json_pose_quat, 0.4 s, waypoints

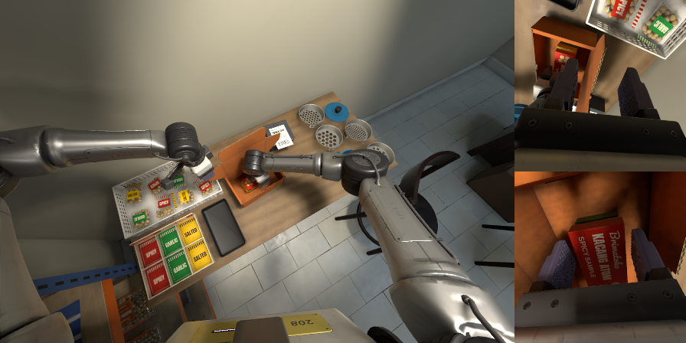R 483 -39 59, 8 -15 -99, -89 -46 0, 68. L 451 155 246, 0 0 -100, 80 60 0, 50. Base. Head -5 69. Camera 216 -4 795, 36 -3 -93, -8 -100 0
{"right": {"position": [0.483, -0.039, 0.059], "rotation": [0.044, 0.853, -0.516, 0.072], "gripper": 0.068}, "left": {"position": [0.451, 0.155, 0.246], "rotation": [0.001, 0.449, 0.894, -0.002], "gripper": 0.050}, "base": [0.000, 0.000, 0.000], "head": [-0.081, 1.197]}

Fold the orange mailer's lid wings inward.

{"right": {"position": [0.481, -0.059, 0.139], "rotation": [0.043, 0.850, -0.521, 0.069]}}
